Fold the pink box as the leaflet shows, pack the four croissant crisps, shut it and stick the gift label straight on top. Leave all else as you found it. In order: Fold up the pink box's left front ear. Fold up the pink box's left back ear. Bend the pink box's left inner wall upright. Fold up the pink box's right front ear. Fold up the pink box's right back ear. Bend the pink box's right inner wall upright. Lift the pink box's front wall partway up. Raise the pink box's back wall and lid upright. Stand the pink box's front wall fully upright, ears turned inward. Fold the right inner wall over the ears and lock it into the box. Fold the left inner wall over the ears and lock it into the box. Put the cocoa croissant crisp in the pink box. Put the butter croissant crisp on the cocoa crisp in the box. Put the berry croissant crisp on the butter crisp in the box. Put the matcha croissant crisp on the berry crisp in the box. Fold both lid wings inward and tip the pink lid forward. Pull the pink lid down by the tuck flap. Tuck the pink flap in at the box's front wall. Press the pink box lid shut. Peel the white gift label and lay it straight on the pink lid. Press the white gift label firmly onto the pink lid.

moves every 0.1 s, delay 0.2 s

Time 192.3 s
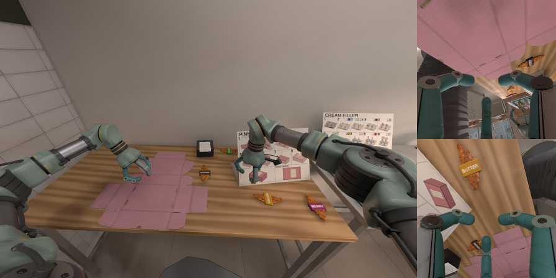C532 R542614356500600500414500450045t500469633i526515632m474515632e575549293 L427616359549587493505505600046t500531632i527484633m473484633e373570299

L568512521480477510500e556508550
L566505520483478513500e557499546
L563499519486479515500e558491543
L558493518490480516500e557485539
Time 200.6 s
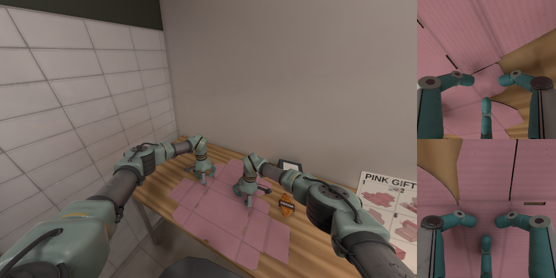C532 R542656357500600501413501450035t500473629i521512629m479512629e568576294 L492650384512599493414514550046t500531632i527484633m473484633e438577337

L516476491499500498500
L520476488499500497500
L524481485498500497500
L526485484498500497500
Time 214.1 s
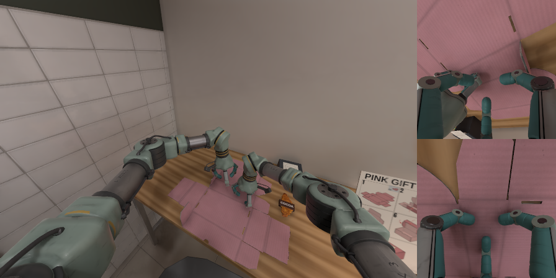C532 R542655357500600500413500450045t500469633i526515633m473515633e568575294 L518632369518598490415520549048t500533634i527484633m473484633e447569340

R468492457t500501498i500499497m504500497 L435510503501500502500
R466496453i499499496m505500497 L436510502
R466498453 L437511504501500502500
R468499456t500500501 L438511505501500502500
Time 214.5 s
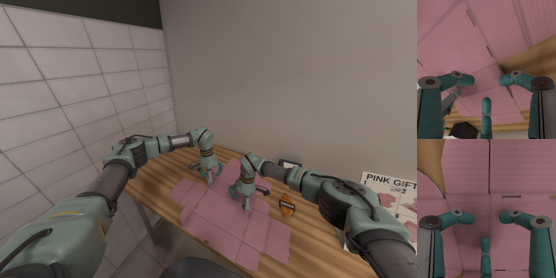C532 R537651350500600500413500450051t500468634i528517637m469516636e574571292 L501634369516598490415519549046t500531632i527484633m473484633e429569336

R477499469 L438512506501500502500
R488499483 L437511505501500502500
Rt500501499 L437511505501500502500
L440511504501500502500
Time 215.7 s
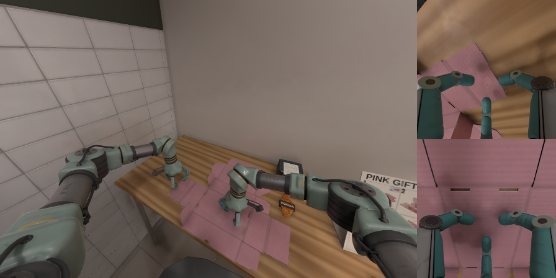C532 R524651333500600500413500450046t500469633i527516633m473516633e577571291 L456648375512599493414514550046t500531632i527484633m473484633e403572327

hold
L500498499
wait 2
R500506498 L500505498
R500513498 L500513497
R500520498 L500518497
R500520499 L501518498
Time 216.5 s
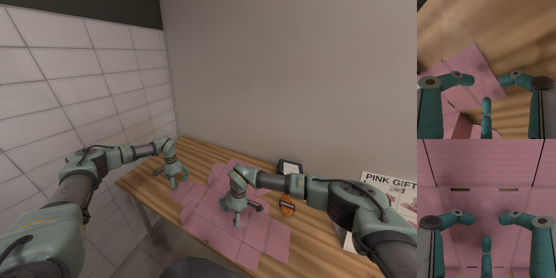C532 R524651333500600500413500450046t500469633i527516633m473516633e577571291 L455648375512599493414514550046t500531632i527484633m473484633e403573327

R500514498 L504511497
R501511498i500500501 L508505495
L511500494
L511497495
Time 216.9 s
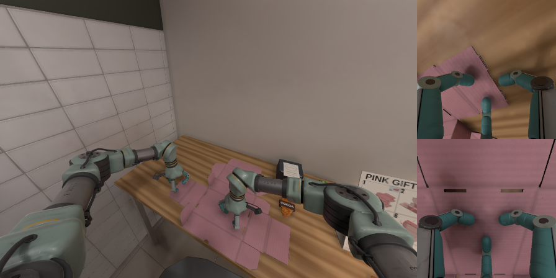C532 R524656334500600501413500450046t500469631i527515631m473516631e576575292 L456654375512599493414514550046t500531632i527484633m473484633e405576327

Rt500500502i499500503 L508493496
Rm499500503 L505488497
Rt500500503i499500504 L506480496500500499500
L509473495499500498500t500496499
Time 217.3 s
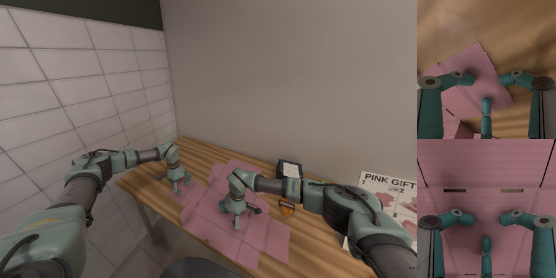C532 R524656334500600501413500450046t500469631i527515631m474516631e576575292 L458654373511599493414513550048t500533633i527484633m473484633e405576328

Rm499500503 L513470492
Ri499501504 L517470490498500497500t500494498
Rt500501503m498500503 L521473487498501497500t500492498
Ri499501504 L520478488497501496500t500491497
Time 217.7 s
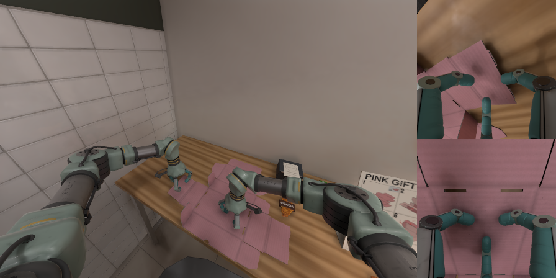C532 R524655334500600501413500450046t500469632i527515631m474515632e576575292 L460647372513599493414514549050t500536634i527484633m473484633e404573328

Ri499501504m498501504 L505491497t500490497
L485508508497500497500t500491497
Ri499501504 L472528516t500494499
Rt500500502 L471539516499500498500t500499500
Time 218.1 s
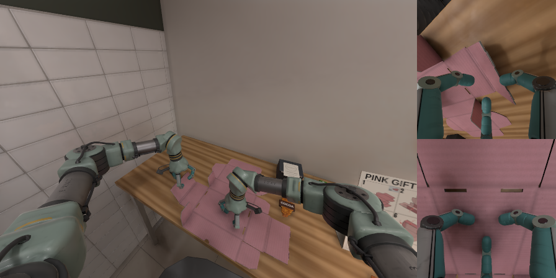C532 R524655335500600501413500450046t500469633i527515632m474515632e577575292 L465639370515599492415517550048t500533632i527484633m473484633e404570329

L489533505t500503502
Rm497500503 L509517494t500504502
Rt500499502 L522494488t500504501
L524478487
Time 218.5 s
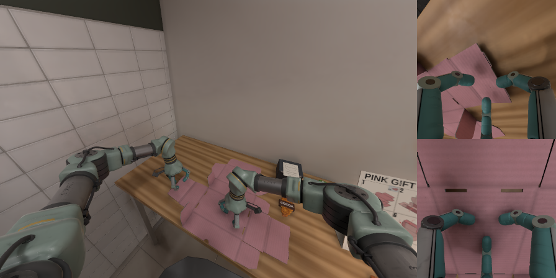C532 R524655335500600501413500450045t500470633i527516633m474516633e576574292 L457650374518598489415521549044t500527631i527484633m473484633e404575327

L527470485
L529470483i496502500m504502500
Rt500499501m496501502 L531477481t500490498i489506500m511506500
L532486481
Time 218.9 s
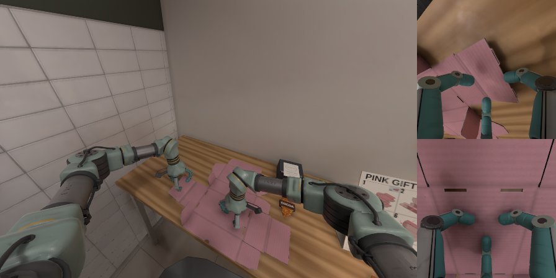C532 R524655334500600500413500450045t500469633i527515633m474515633e577574292 L462647372517598491415520549053t500541635i527484633m473484633e404573328

L532499481t500488499i500500499m500500499
L529509482t500484498i497502497m503502497
Ri500502503 L521515488498501499500t500488501i497502497m503502497
L509516495499500500500i495503497m505503497
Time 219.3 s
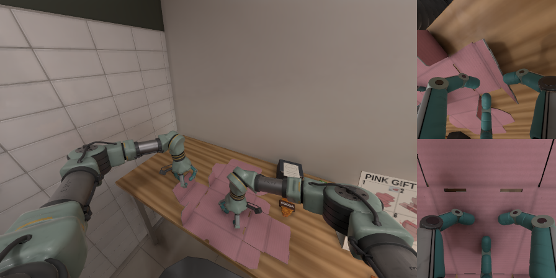C532 R524655335500600500413500450045t500469633i527515632m474515632e577575293 L470637368516598492415518549036t500536630i518489633m482489633e406570330

Ri501503504m497502503 L499512500500500501500t500500505i495503498m505503498
L494504502501500501500t500497500i495503498m505503498
L491500503502500502500t500496499
L491499505t500495499i496502499m504502499
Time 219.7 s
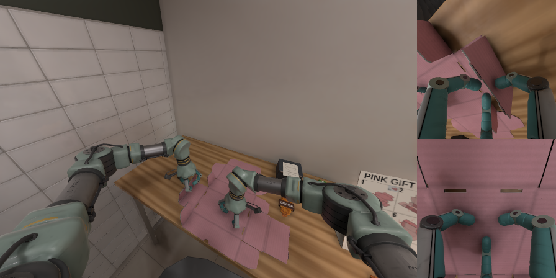C532 R524655334500600500413500450045t500470632i526515632m473515632e576575292 L474642364516598491415518549024t500524631i515491629m485491629e408573330

L493499504501500502500t500495499i496502499m504502499
Lt500494499i495503499m505503499
Ri501503504 Lt500494499i495503499m505503499
Rt500498502 Lt500494498i495503498m505503498
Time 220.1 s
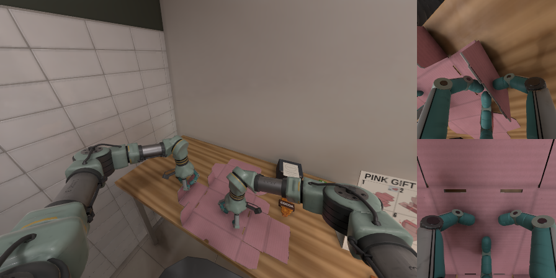C532 R524655334500600500413500450045t500470632i526515632m473515632e576575292 L471642366514599492415516550013t500520630i511494628m489494628e407572330

Ri502503504 Lt500494498i494503498m506503498
Lt500494498i493504497m507503497
Ri502503505 Lt500494498i492504496m508503496
Rm496502504 Lt500493498m507504496
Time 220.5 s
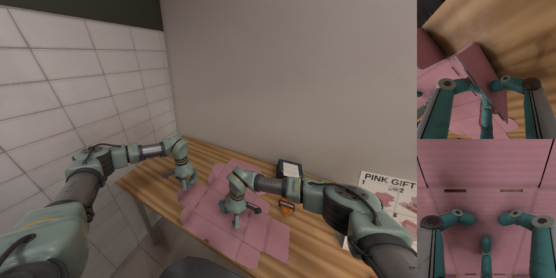C532 R524655334500600500413500450045t500470632i527515632m473515632e576575292 L471642366513599492415515550005t500514629i507496628m493497628e407572330

L501493500501500501500i492504495m508504495
L499482500502500503500t500492497
L502472499503500506500t500492496i491505494m509505495
Ri502504505 L507467496504500507500m509505494e508477507
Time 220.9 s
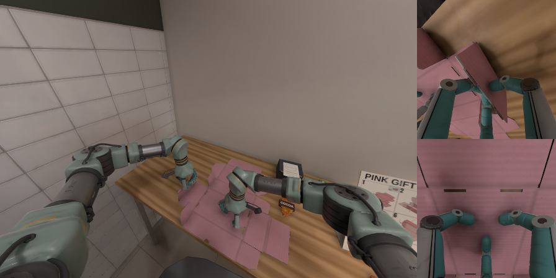C532 R524655334500600500413500450045t500469632i527515632m473515632e576575292 L471642366513599493415515550002t500513631i506497629m494497629e407572330

L515468492504500508500
L520471489505500509500t500491495i490505493m510505493
Ri503504505 L524474486505500509500
Rm496503504 L527478485506500510500
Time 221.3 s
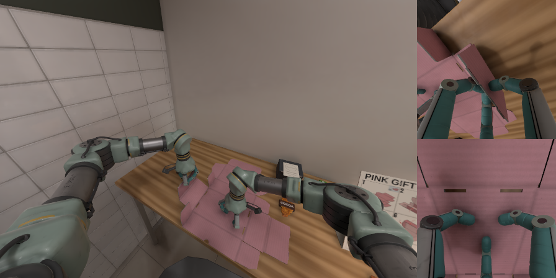C532 R524655334500600500413500450045t500469632i527515632m473515632e576575292 L472634366507600496414508550001t500513632i506497630m494497630e409566332

L529483483506500509500i489506492
L531488482505500509500t500491494m511506492
L532492482504500508500
L533495481504500508500
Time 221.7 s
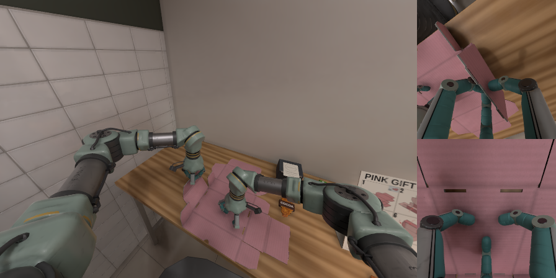C532 R524655334499600500413500450045t500470632i527515632m473515632e576575292 L480626361495600503414494550001t500512632i506497631m494497631e417560335

L523498487502500504500t500493495i492505493m508505493
Ri503505505 L504499498499500498500t500503498i503498498m496498498
L485501509496500493500t500514501i516491501m484491501
L474501514495500490500t500518501i521488501m479489502
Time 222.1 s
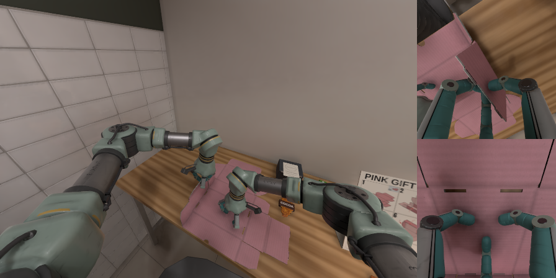C532 R524655334499600500413500450045t500470632i527515632m473515632e576575292 L489623355487599508415484550001t500512632i506496632m494496631e430557339

Rt500498502m495503504 L472503515494500489500t500518501i518490502
Rm495503505 L474503515494500489500t500509500
Ri504505506 L476505514494500490500t500502499
L477505513494500490500t500499500m499499500
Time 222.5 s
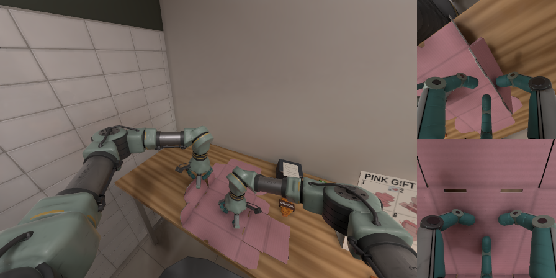C532 R524655334499600500413500450045t500470632i527515632m473516632e576575292 L484624358495600503414494550039t500529633i523486632m477487632e420560336

L479496512495500492500
L481479511t500499500
R501504498 L488471502499504498500
R502490498 L497477489501512500500
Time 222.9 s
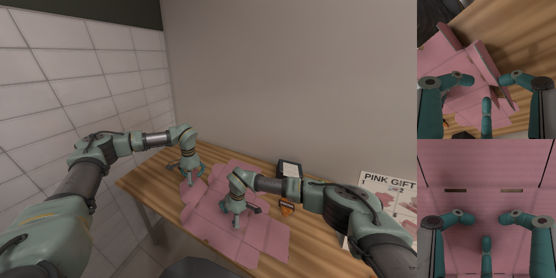C532 R524655334499600500413500450045t500470633i527515632m474515633e576575292 L476626363507600496414508550046t500532633i527484632m473485633e410563333

R503483493500504500500m494503504 L505490477502519501500
R505483484500511501500t500500499i504504503 L508496471502523501500
R508488476501518502500t500501499i499498498m501499498 L509498467502524501500
R510493471500521503500i497496495m504498496 L509498466502524502500
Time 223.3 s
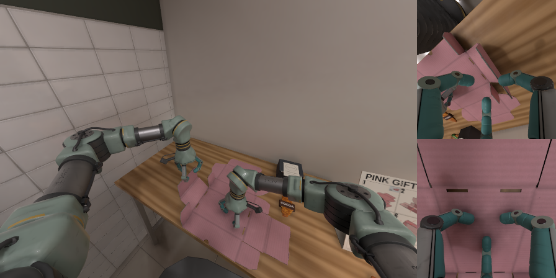C532 R524653333500600500413499451052t500468634i529519637m470518637e577573291 L474618360508600495420509559046t500531633i527484632m473485633e407558330

R510496471500522503500e526513486 L509498467502524502500
R510497472500522504500e527514484 L509499468502524502500
R510498472500523503500 L509499469502525501500
R510497472500523503500 L509500469502525501500
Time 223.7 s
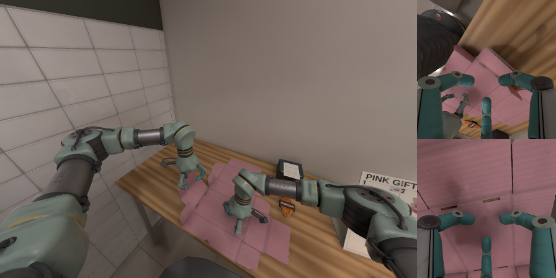C532 R527650325497600501404497471048t500469633i527516634m472516634e586573288 L477618350505600496439506579046t500531633i527484632m473485633e407557330

R510497471500522503500m501499500 L509499469502524501500
R510497471500522504500 L509499468502524501500
R510498471500522504500 L508507470502522501500
R510498472499522504500 L507524475501519501500
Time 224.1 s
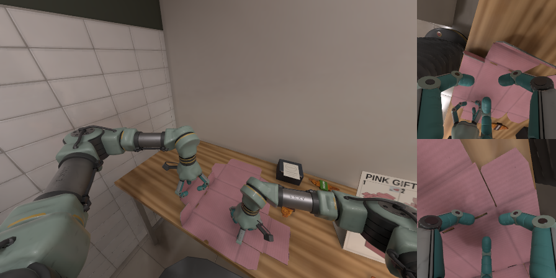C532 R529650317494600502400494494047t500469633i527516633m472516633e594577282 L479618341503600497461503592046t500531633i527484632m473485633e408556331

R510497472499522503500 L505543480501515501500
R510497472499522503500 L504558484501512501500e511531503
R509497472500523503500 L504565486501511501500e512533503
R509498472500523503500 L503568486501510501500
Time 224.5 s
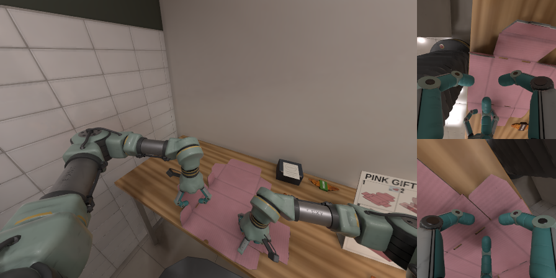C532 R532649307490599504403489522046t500469633i527516633m473515633e601582276 L481625332501600499487501599046t500531633i527484632m473485633e411559333

R508498476500519502500 L503557488501508500500
R505498485 L502535492
hold
hold
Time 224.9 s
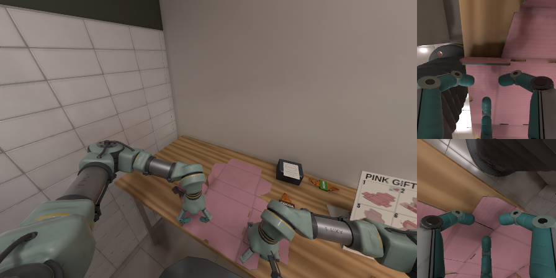C532 R535649299488599507411486544046t500469633i527516633m473515633e607586269 L482645328499600500498500600046t500531633i527484632m473485633e415571333

hold
hold
hold
R501507498 L500506498
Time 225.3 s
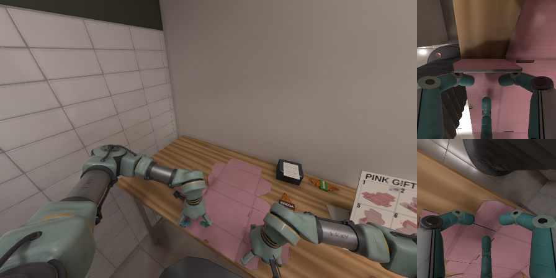C532 R536648297488599507414486550046t500469633i527516633m473515633e608586268 L483651327500600500500500600046t500531633i527484632m473485633e415573333

R501514498 L500513499
R501520498 L500520499
R500518500 L501519499
R497511502 L501514499
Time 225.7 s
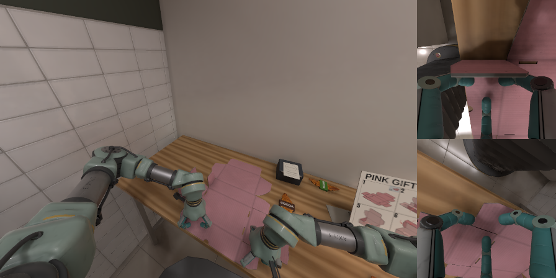C532 R536651297488599507414486550046t500469633i527516633m473515633e608587268 L483653327500600500500500600046t500531633i527484632m473485633e415574332

R493505503 Lm499500501
R491500505 Lt500499501i497501501m502501501
R491497505500500501500 L499509499t500496500i493503499m506504499
R493493504e496495506 Lt500493499i489506497m509506497
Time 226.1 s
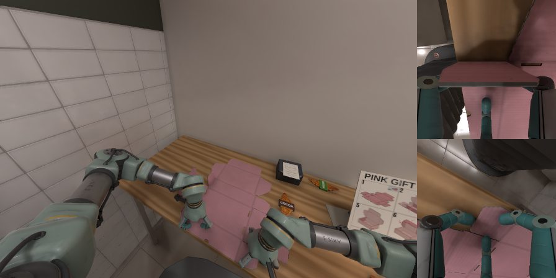C532 R535655298488599507414486550046t500469632i527516633m473515633e607591268 L483656328500600501500499600046t500531631i528485630m474485631e416576333

R495490504t500501500
R495487503501500501500t500503499 L498507497499500501500t500497501i496502500m502502500
R495485503t500505498 Lt500500503i502499503m497499503
R494484502502500501500t500506498 Lt500502503i505497503m495497503
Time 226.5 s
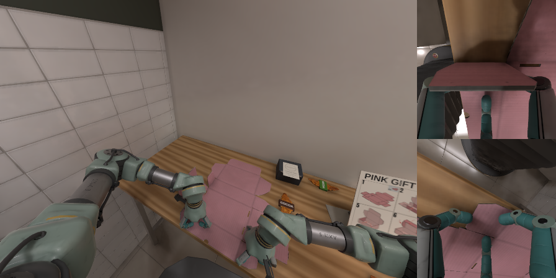C532 R533654299488599506415486550049t500465634i527516633m473515633e605590270 L483656328500600501500499600030t500526629i519489628m482489628e416577333

R493483503502500502500t500508498 Lt500503504i506497504m494497504
R489480505 Li506496504m494496504
R484476508501499503500t500510497 Lt500503503i506496504m494496504
R478475511502499503500t500511496 Lt500503503
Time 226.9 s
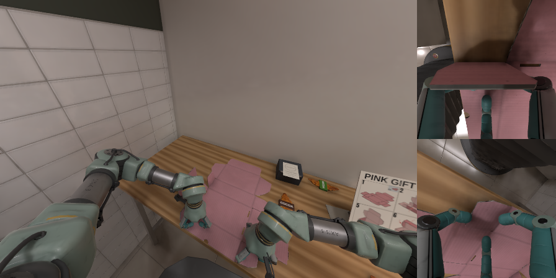C532 R532649299487599508415485550050t500464635i527516633m473515633e605587271 L483656328500600502500498600031t500526629i519489628m481489628e416577333

R474477515503499504500t500512496 L498507497t500503503m494496504
R470483517503500504500t500513496 Li505496504
R467490518503500505500t500512497 Lt500503503
R467498519503500505500t500507499
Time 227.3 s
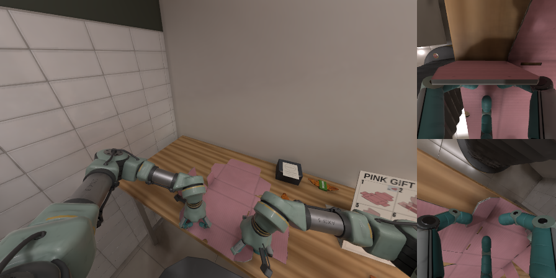C532 R527641303485598509415482550047t500467631i527516633m473515633e602584275 L483656328500600502500498600034t500527629i521489629m480489629e415577333

R469504517503500505500
R472509516t500497504
R474514514t500494505
R476519513t500493505
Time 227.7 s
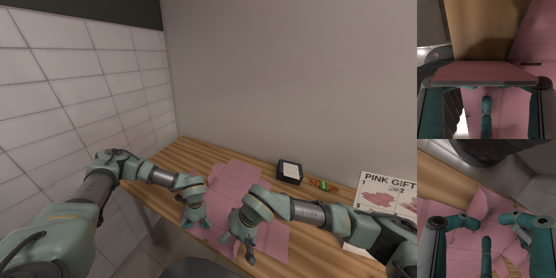C532 R517639309480597512416477549039t500480626i527516633m473515633e596585279 L483656328500600501500499600034t500527629i521488629m479488629e416577333

R478522511500500499500t500492504e476511509
R481525510499500498500t500493504
R484521508499500497500t500494503
R490498505
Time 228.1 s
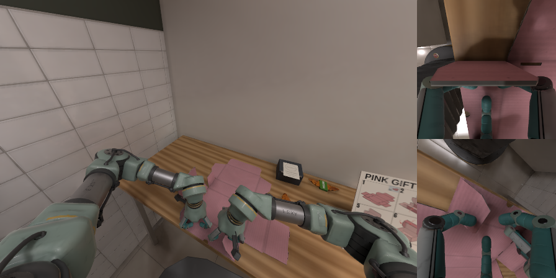C532 R509646313480597512416477549045t500471633i527516633m473515633e588589282 L483656328500600501500499600034t500527629i521489629m479488629e416577333

R495469502
R499446501500500500500
R503441501 L499505497
R519462508499500500500t500502499 L499493497
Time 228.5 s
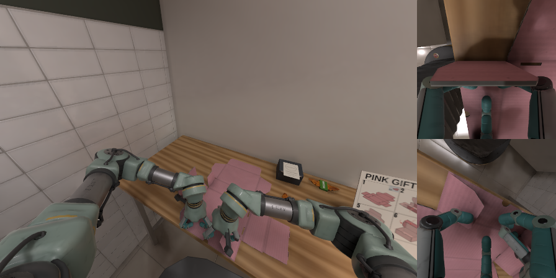C532 R505644315482598511416479549048t500467635i527516633m473515633e582588285 L483656328500600501500499600034t500527629i521488629m479488629e416576333

R537487516499500499500t500502498 L501480500
R552508524t500502498 L510479516
R557515526499500498500 L522483535t500501501i502498501m498499501
R558517526 L530493549
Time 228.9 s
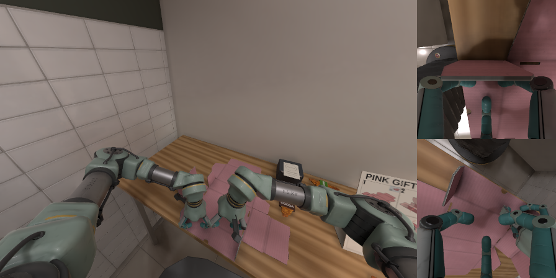C532 R510632317482598510416480550047t500468634i527516633m473515633e586579286 L483654327500600500500500600041t500530632i525486632m476486632e417575332

R557517526499500498500 L533497555t500501500
R556517526 L532498556i501500500
R556516526499500498500 L532498556
R556516526 L532498555
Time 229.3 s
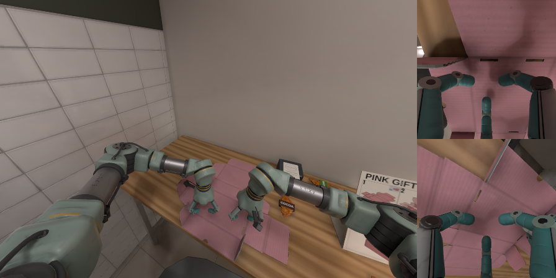C532 R531639327484598509415482550046t500469633i527516633m473515633e596579280 L492651343499600500500500600045t500531633i526484633m474485633e424573335

R557516526499500498500 L533498555
R556516527500500498500 L532498555
R553515525500500498500 L531498553
R538510517500500498500 L521498537
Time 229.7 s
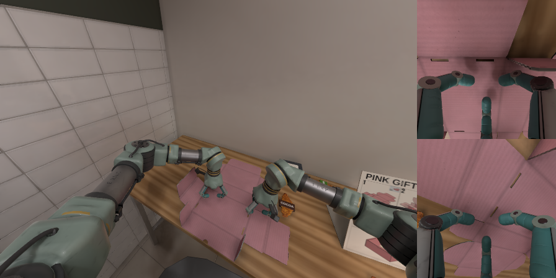C532 R550645336486599507415484550046t500469633i527516633m473515633e601579276 L503651362499600499500501600045t500531632i527485633m474485633e438572338

R520505508 L511498519
hold
hold
hold
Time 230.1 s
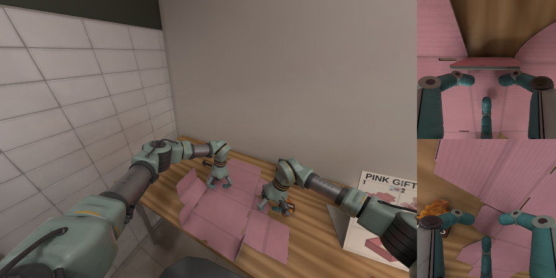C532 R562648342487599507415486550046t500469633i527516633m473515633e601580275 L510651374499600499500501600046t500531632i527485633m474485633e451573338

hold
hold
hold
L500499499
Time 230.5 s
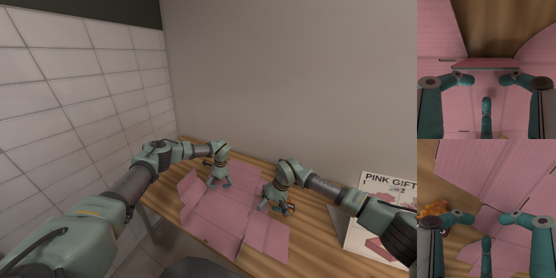C532 R562648342488599507415486550046t500469633i527516633m473515633e602580276 L510650374500600500500500600046t500531632i527485633m474485633e452573338

R499498499 L499499499
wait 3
R500507500 L500506499
R499514500 L500513499
R499520499 L500520499
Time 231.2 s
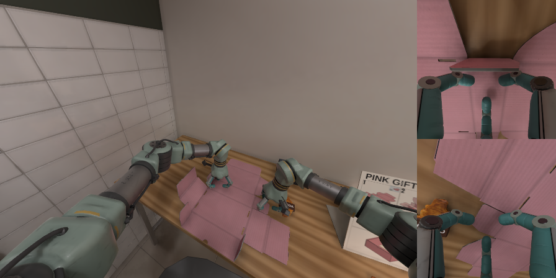C532 R562648342488599507415486550046t500469633i527516633m473515633e602579276 L510651374500600500500500600046t500531632i527485633m474485633e452573338

R498518499 L499520500
R496512501 L499514499
R493505503 Lm499500501
R492500506 Lt500500501m498500502
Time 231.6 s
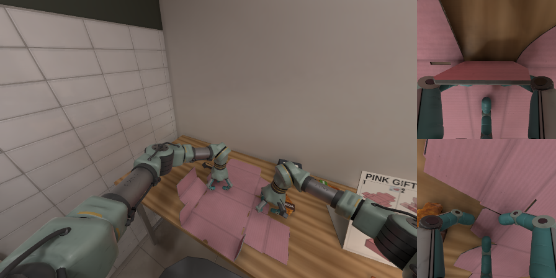C532 R562654342488599507415486550046t500469633i527516633m473515633e600583276 L510655375500600500500500600045t500531632i527485632m474485632e453576337

R492497505
R493493504 Lt500500502i500500503
R495490503 Lm498500503
R495487503501500501500t500503500 Lm497500503
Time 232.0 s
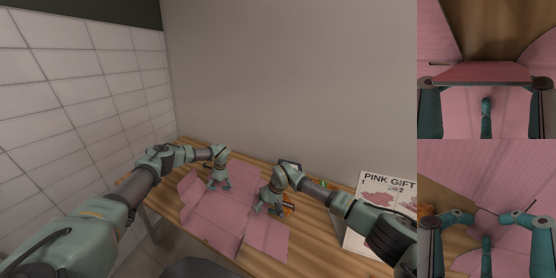C532 R560655344488599507415486550047t500468633i527516633m473515633e598584279 L511656376500600501500499600045t500531631i527484631m474484631e454576338

R495485503t500505499 Lt500501503i500500504m497500504
R495485503501500502500
R494484503t500507498 Lm496500504
R490481506501500502500t500508498
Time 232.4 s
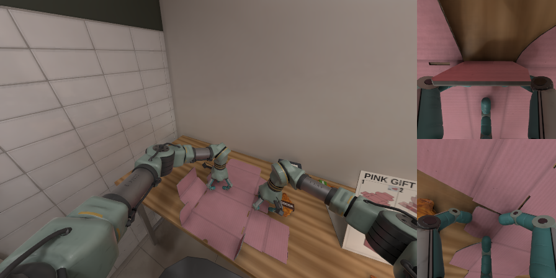C532 R559652345488599507415486550049t500464635i527516633m473515633e598582279 L510655376500600501500499600045t500530632i527484631m474484631e454576338

R484476509502500502500t500509497 Li500500504
R478475512502499503500t500510497 Lt500502502m495500504
R473477515502499504500t500511496
R469484517502499504500t500512496 Lm495500504
